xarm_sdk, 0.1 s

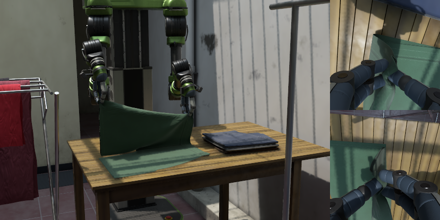R 508 -323 1067, -1 0 -100, -99 -17 1, 0, tips 0 -12 144, 12 0 145, -12 1 145. L 492 109 967, 0 0 -100, 99 12 0, 0, tips 0 12 144, 12 -3 146, -12 -3 146. Base. Camera 2160 -666 1328, -92 36 -18, 37 93 -1
right.set_servo_cartesian([508.5, -323.0, 1066.8, 179.6, 0.0, -80.4])
right.set_gripper_position(0)
right.move_thumb(0.0, -12.2, 143.9)
right.move_index(11.5, 0.5, 145.4)
right.move_middle(-11.5, 1.1, 145.0)
left.set_servo_cartesian([491.9, 108.7, 966.8, -179.9, -0.1, 97.1])
left.set_gripper_position(0)
left.move_thumb(0.0, 11.7, 144.1)
left.move_index(11.5, -3.5, 146.3)
left.move_middle(-11.5, -3.3, 145.9)
base.move(0.0, 0.0, 0.0)

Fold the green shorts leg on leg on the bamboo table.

right.set_servo_cartesian([536.0, -322.2, 1065.0, 180.0, -0.2, -79.9])
right.move_thumb(0.0, 11.8, 131.1)
right.move_index(11.5, -17.7, 135.2)
right.move_middle(-11.5, -16.6, 135.1)
left.set_servo_cartesian([507.3, 108.9, 964.3, -180.2, 0.1, 97.6])
left.move_thumb(0.0, -13.2, 130.0)
left.move_index(11.5, 16.8, 134.4)
left.move_middle(-11.5, 15.6, 135.0)
